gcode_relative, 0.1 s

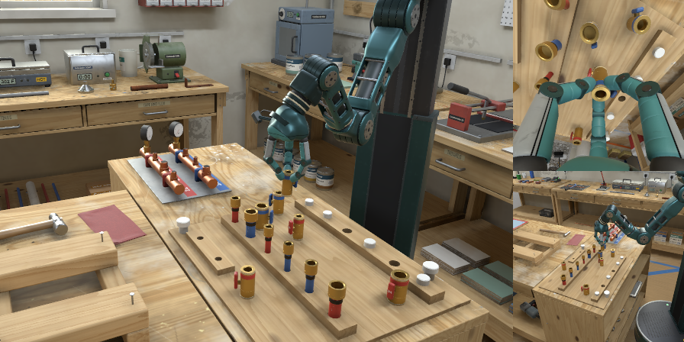R 542 -89 164, 0 0 -100, -79 61 1, 16, tips 0 -13 152, 15 8 151, -17 10 152. Base. Camera 1513 369 594, -81 -45 -37, -49 87 3

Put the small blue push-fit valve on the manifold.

G91 G1 X-0.9 Y-24.2 Z2.1 A0.0 B0.2 C-2.6 S33.0
